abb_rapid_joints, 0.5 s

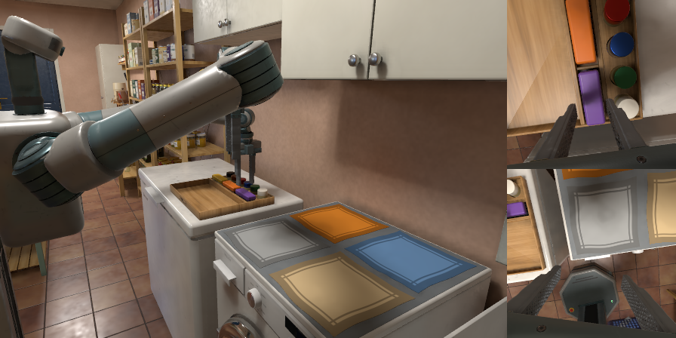R joints 121 34 -97 104 -63 94 -88, 542 -150 294, 0 0 -100, -37 -93 0, 102. L joints 98 15 -101 64 -79 85 133, 743 87 99, 0 0 -100, 100 -8 0, 49. Torso joints 661. Base. Camera 41 -971 505, 55 79 -27, 82 -57 0
T_ROB_R: MoveAbsJ [120.9,34.1,-96.8,104.1,-62.7,94.3,-88.4], vmax, fine, tool0;
T_ROB_R: g_MoveTo 101.7;
T_ROB_L: MoveAbsJ [98.4,14.7,-101.4,64.2,-78.8,85.1,133.4], vmax, fine, tool0;
T_ROB_L: g_MoveTo 49.4;
Set_torso [661.3];
Set_base [0.0,0.0,0.0];

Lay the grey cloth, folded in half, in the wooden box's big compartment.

T_ROB_R: MoveAbsJ [118.6,39.6,-103.3,104.2,-67.5,90.1,-73.4], vmax, fine, tool0;
T_ROB_R: g_MoveTo 86.6;
T_ROB_L: MoveAbsJ [99.5,10.3,-100.6,66.4,-78.0,85.5,139.4], vmax, fine, tool0;
Set_base [-0.1,0.0,0.0];
